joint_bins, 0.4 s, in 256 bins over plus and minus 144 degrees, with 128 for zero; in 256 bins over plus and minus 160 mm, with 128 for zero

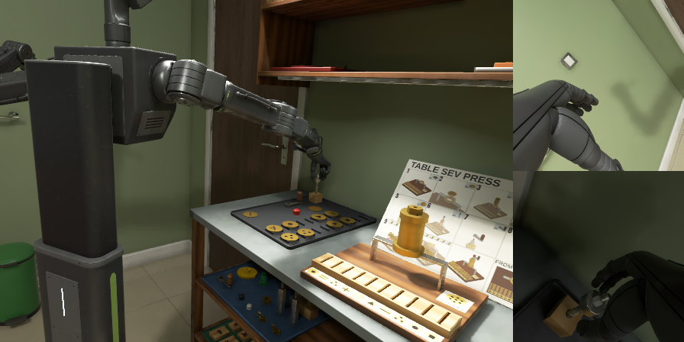R joints 68 38 -81 38 61 -41 37, 685 -434 945, 0 0 -100, 91 -42 0, 42, tips 13 12 104, 20 66 105, 5 67 105, -8 34 56, -18 33 50. L joints 116 130 -84 117 77 -64 10, 294 609 1241, 31 14 -94, -85 -40 -34, 81, tips 13 10 103, 18 -89 104, 3 -90 105, -11 -90 102, -24 -88 86. Torso joints 841. Base. Camera -688 -717 1304, 90 37 -24, 39 -92 6

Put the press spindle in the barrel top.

128 128 128 128 128 128 128 103 128 132 128 128 124 128 128 124 128 128 128 128 128 128 128 128 128 128 128 128 128 128 255 128 128 128 128 128 128 128 128 128 128 128 128 128 128 128 128 128 128 128
